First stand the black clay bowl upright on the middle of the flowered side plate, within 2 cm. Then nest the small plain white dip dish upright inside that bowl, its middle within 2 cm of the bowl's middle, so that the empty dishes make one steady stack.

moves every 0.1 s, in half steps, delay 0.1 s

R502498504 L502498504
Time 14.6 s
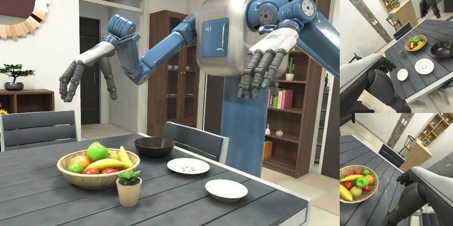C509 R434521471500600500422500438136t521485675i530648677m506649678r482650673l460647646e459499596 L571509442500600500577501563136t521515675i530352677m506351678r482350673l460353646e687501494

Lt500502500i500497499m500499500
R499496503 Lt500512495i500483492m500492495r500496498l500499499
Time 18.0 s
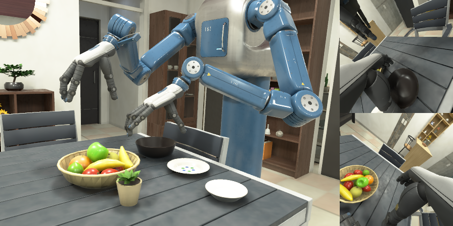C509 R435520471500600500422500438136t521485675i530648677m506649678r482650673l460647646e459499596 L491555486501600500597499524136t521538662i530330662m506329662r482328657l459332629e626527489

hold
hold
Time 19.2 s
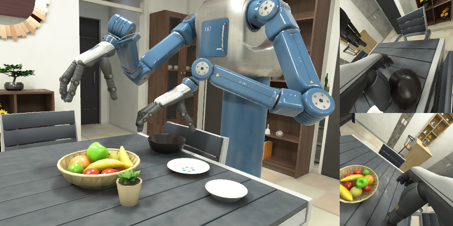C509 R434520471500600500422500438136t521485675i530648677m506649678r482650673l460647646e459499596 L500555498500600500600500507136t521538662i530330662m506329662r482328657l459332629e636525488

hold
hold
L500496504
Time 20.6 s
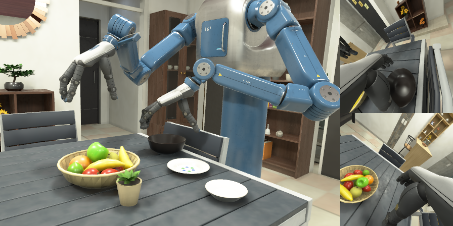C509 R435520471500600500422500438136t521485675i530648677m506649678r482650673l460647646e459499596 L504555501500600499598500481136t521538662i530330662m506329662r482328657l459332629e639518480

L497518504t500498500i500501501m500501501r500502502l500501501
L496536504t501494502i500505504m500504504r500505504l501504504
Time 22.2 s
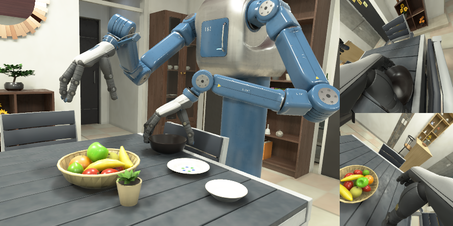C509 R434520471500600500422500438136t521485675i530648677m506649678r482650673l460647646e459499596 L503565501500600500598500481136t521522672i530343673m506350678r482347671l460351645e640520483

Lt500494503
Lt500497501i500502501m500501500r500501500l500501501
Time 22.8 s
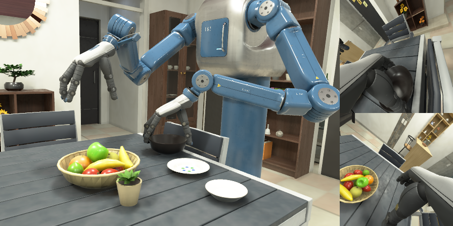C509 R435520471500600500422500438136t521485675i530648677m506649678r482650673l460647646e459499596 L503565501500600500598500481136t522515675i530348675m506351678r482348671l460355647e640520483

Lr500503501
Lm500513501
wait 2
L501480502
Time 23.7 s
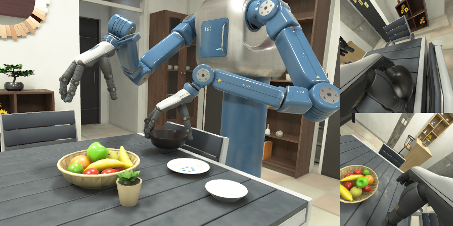C509 R434521471500600500422500438136t521485675i530648677m506649678r482650673l460647646e459499596 L504558500500600500598500483136t522515675i530349674m505351678r482349672l460355647e640519482

L526472422500470500500
L532492415499466498500
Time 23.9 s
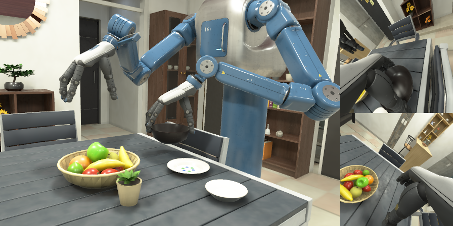C509 R434520471500600500422500438136t521485675i530648677m506649678r482650673l460647646e459499596 L506552494500600500600500491136t522515675i530349674m506351678r482349672l460355647e642518480

L532496415499466498500
L531498418497466499500
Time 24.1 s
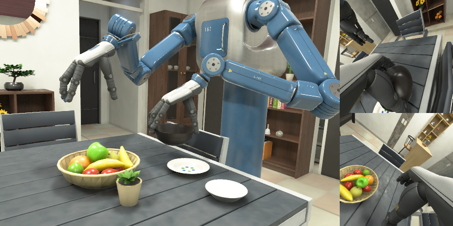C509 R435520471500600500422500438136t521485675i530648677m506649678r482650673l460647646e459499596 L509551485500600501600500504136t522515675i530349674m506351678r482349672l460355647e646516480

L530498416497464499500
L530498416497466499500
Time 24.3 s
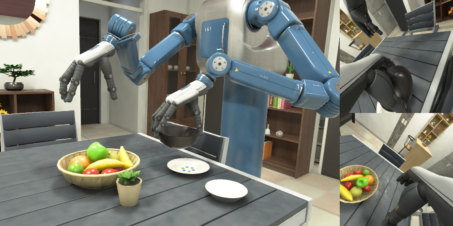C509 R434520471500600500422500438136t521485675i530648677m506649678r482650673l460647646e459499596 L512551476500600501599500516136t522515675i530349674m506351678r482349672l460355647e650514480

L530498416497470499500
L528498426497478499500
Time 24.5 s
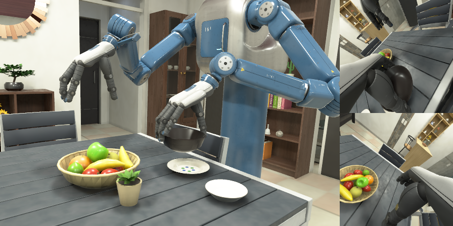C509 R434520471500600500422500438136t521485675i530648677m506649678r482650673l460647646e459499596 L516551467500600501596500529136t522515675i530349674m506351678r482349672l460355647e653513480

L522498440497486499500
L511496468497492499500t497477504i499510503r501503501
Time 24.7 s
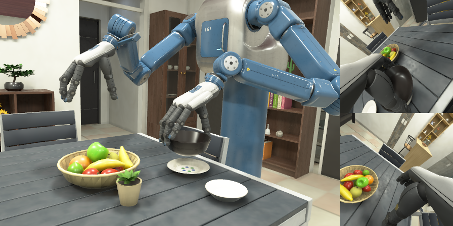C509 R434520471500600500422500438136t521485675i530648677m506649678r482650673l460647646e459499596 L519551458500600501593500537136t522515675i530349674m506351678r482349672l460355647e656512480

hold
hold
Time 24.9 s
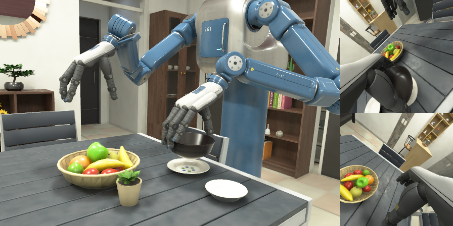C509 R435521471500600500422500438136t521485675i530648677m506649678r482650673l460647646e459499596 L520551454499600501591500540136t521515675i530349675m506351678r482349672l460355647e656511479

hold
L501514502
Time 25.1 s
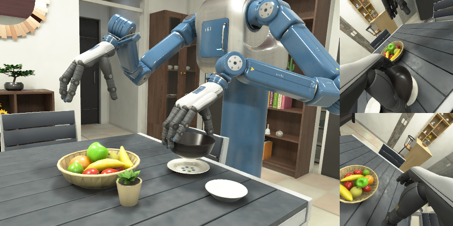C509 R434521471500600500422500438136t521485675i530648677m506649678r482650673l460647646e459499596 L520551454500600501591500541136t521515675i530349675m506351678r482349672l460355647e656511479

L503532501e497514517
L504540503
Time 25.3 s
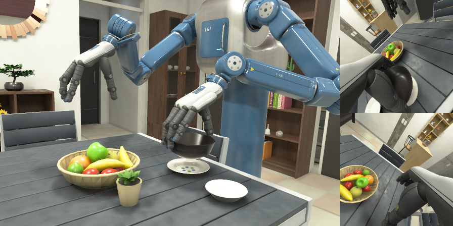C509 R434520471500600500422500438136t521485675i530648677m506649678r482650673l460647646e459499596 L520552454500600500591500541136t521515675i530349675m506351678r482349672l460355647e656512480

L500536504
L501528502
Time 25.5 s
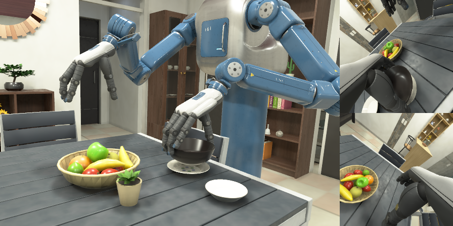C509 R435520471500600500422500438136t521485675i530648677m506649678r482650673l460647646e459499596 L520557454500600501591500540136t521515675i530349675m506351678r483349672l460355647e657513482

L501516502
L502506504
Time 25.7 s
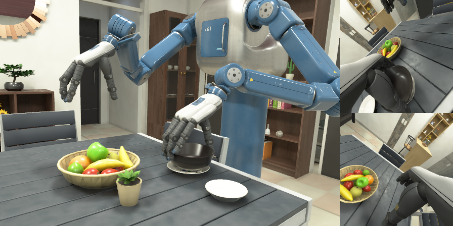C509 R435521471500600500422500438136t521485675i530648677m506649678r482650673l460647646e459499596 L520561454500600501591500541136t521515675i530349675m506351678r483349672l460355647e657514484

hold
hold
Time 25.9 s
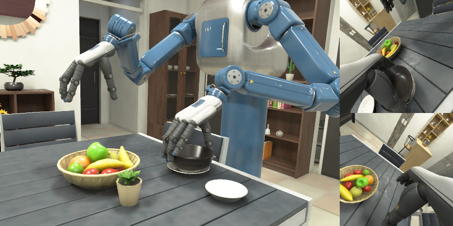C509 R434520471500600500422500438136t521485675i530648677m506649678r482650673l460647646e459499596 L520562453500600500591500541136t521515675i530349675m506351678r483349672l460355647e657514484

Lt500477505i498510503m501513502
L501500502t500483503i499508502m501510501
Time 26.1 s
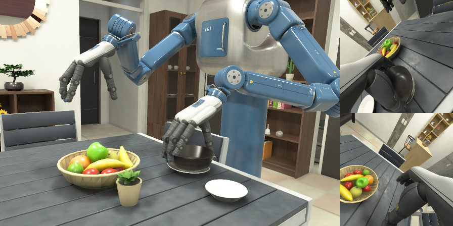C509 R434520471500600500422500438136t521485675i530648677m506649678r482650673l460647646e459499596 L520562454500600500591500541136t520515675i530349675m506351678r483349672l460355647e657514484

L499502503t500494502i500503501m500503501r500501500
L500504504t499500500i500499500m500499500r500499500
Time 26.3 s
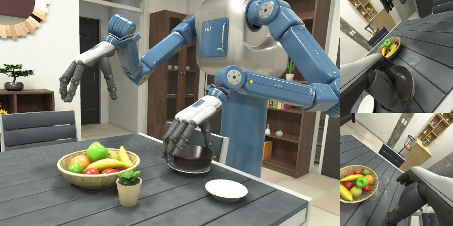C509 R434521471500600500422500438136t521485675i530648677m506649678r482650673l460647646e459499596 L520562454500600500591500540136t521515675i530349675m506351678r483349672l460355647e657514484

L502502504l500499500
Lt500499500i500499499m500499499r500499499
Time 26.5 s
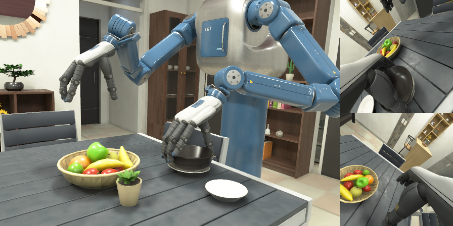C509 R434520471500600500422500438136t521485675i530648677m506649678r482650673l460647646e459499596 L520563454500600500591500540136t521517675i530347674m505350678r483349672l460355647e657515484

Lt500501500m500499499r500499499l500499499
L501494502i500498498m500497498r500497498l500495497
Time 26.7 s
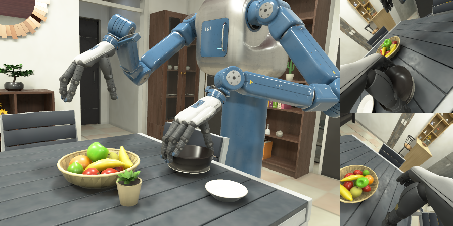C509 R434521471500600500422500438136t521485675i530648677m506649678r482650673l460647646e459499596 L520563454500600500591500541136t521517674i530346674m505349678r483348672l460355647e657515484

L501472502t500506498i500492495m500494496r500495497l499491494
L504448498t500511494i499486490m500493494r500491494l500491494
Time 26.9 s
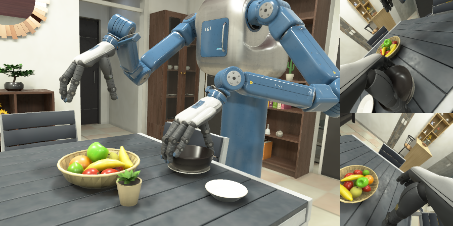C509 R435521471500600500422500438136t521485675i530648677m506649678r482650673l460647646e459499596 L520563454500600500591500541136t521518674i530345673m505348677r482346671l461356648e657515484

L512434479500498500500t500513493i499487491m500488491r500491494l499488491
L522434454500494500500t498510493i500491493r500491494l500488492
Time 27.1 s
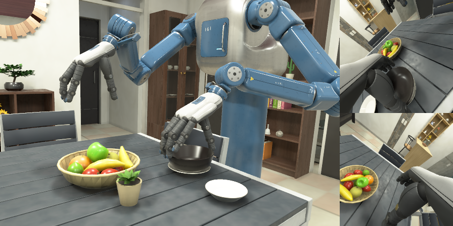C509 R435520471500600500422500438136t521485675i530648677m506649678r482650673l460647646e459499596 L521558453500600500591500541136t521523672i530338668m505343673r482342668l461352645e657513482

L536454429500490500500t498503497m500496498
L544480413500488500500t497499499i500499500r500498499l499494496
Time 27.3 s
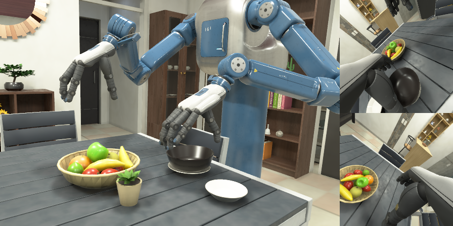C509 R434520471500600500422500438136t521485675i530648677m506649678r482650673l460647646e459499596 L523551449500600500591500542136t520531667i530331662m505335667r482336663l461345641e658510479

L548496407500486500500t502499500i500502502r500501501l499497498
L548498407499484498500r500502501
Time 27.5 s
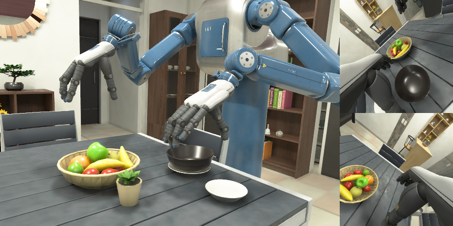C509 R435520471500600500422500438136t521485675i530648677m506649678r482650673l460647646e459499596 L527549439500600500589500546136t519531666i530329661m505335668r482333662l461340637e662506477

L548498407499482498500i500503502
L549500409499484498500i500503502
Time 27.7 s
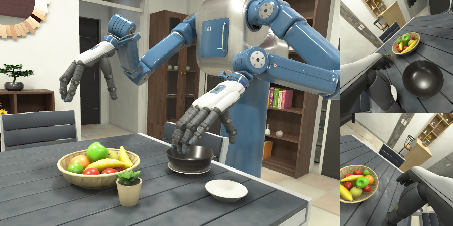C509 R435520471500600500422500438136t521485675i530648677m506649678r482650673l460647646e459499596 L533549429500600500586500551136t521531666i530331663m505335668r482334663l460339636e664503476

L545514415497486499500i500503502
L539530425498486501500i500503502
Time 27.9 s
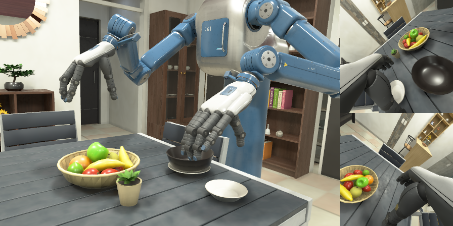C509 R434520471500600500422500438136t521485675i530648677m506649678r482650673l460647646e459499596 L538549419500600501583499556136t521531666i530333664m505335668r482335663l460339635e666500474

L524546454498490501500i500503502
L510548484497494499500i500502502
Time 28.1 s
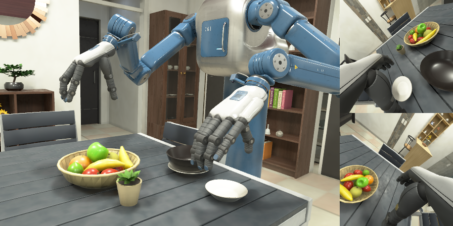C509 R435520471500600500422500438136t521485675i530648677m506649678r482650673l460647646e459499596 L542552410500600501580499560136t521531666i530335665m505335668r482335663l460339635e667500474

L501532502
L500510504496498500500
